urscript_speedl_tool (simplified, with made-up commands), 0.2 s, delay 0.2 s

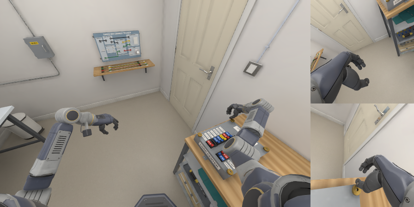R 554 586 496, 0 100 0, 13 0 99, 27, tips 19 30 123, 23 71 125, 6 72 125, -10 40 66, -21 39 59. L -262 534 340, 0 100 0, -75 0 -66, 35, tips 15 -22 125, 24 -72 125, 6 -72 125, -10 -41 66, -21 -39 59. Base. Head -3 43. Camera 672, 0 68 73, 100 0 0

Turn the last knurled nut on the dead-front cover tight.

right: speedl(in_tool([-0.008, -0.043, -0.002, 0.00, 0.00, 0.00]), a=5)
right: rq_move(170)
right: set_thumb([-0.007, -0.025, 0.000])
right: set_index([0.000, 0.000, 0.000])
right: set_middle([0.000, 0.000, 0.000])
right: set_ring([0.000, 0.000, 0.000])
right: set_little([0.000, 0.000, 0.000])
left: speedl(in_tool([0.002, -0.001, -0.001, 0.00, 0.00, 0.00]), a=5)
left: rq_move(162)
left: set_thumb([0.000, 0.000, 0.000])
left: set_index([0.000, 0.000, 0.000])
left: set_middle([0.000, 0.000, 0.000])
left: set_ring([0.000, 0.000, 0.000])
left: set_little([0.000, 0.000, 0.000])
set_base([0.000, -0.001, 0.00])
set_head([0.00, 0.00])
